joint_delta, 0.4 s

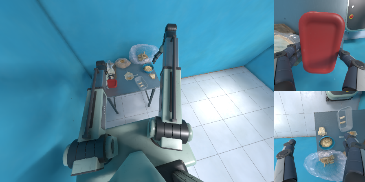R joints 20 104 178 0 -104 -110, 594 -372 1015, 0 0 -100, 0 100 0, 126, tips 0 -75 146, 12 74 147, -12 74 147. L joints -4 84 138 -2 -84 -6, 607 139 817, 1 4 -100, -98 18 0, 93, tips 0 57 145, 12 -53 147, -12 -53 147. Torso joints 608. Camera 26 -16 1562, 49 -12 -86, -23 -97 0

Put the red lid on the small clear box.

L410535496527474375485t500491501i500509500m500505501
